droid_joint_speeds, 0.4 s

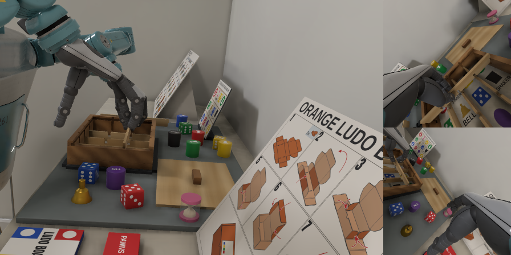R joints 104 84 -50 128 96 -85 26, 455 -322 185, 0 0 -100, 94 34 0, 96, tips 15 -12 123, 21 106 124, 4 106 125. L joints 122 20 -91 123 67 -93 97, 485 18 85, 0 3 -100, -100 9 1, 1, tips 16 -40 124, 20 -56 125, 4 -55 125. Torso joints 128. Base. Camera 557 -915 347, 10 96 -26, 99 -8 10

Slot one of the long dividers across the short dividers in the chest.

[0.00, 0.00, 0.00, 0.00, 0.00, 0.00, 0.00, 0.00, 0.000, 0.000, 0.000, 0.000, 0.000, 0.000, 0.000, 0.000, 0.000, -0.01, 0.00, -0.01, -0.02, -0.01, 0.01, -0.01, 1.00, 0.000, 0.000, 0.000, 0.000, 0.000, 0.000, 0.000, 0.000, 0.000, 0.000, 0.000, 0.000, 0.000]
